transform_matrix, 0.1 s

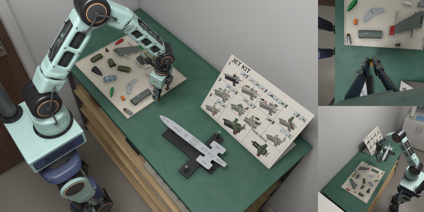R 478 -65 113, -4 13 -99, 94 35 1, 12. Base. Camera -69 -756 1203, 38 47 -80, 78 -63 0
matrix: -0.349 0.936 -0.042 0.478 0.927 0.352 0.133 -0.065 0.140 0.008 -0.990 0.113; gripper: 0.012
base: 0.000 0.000 0.000

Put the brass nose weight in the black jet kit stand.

matrix: -0.226 0.974 -0.031 0.460 0.965 0.228 0.131 -0.126 0.135 0.000 -0.991 0.115; gripper: 0.009
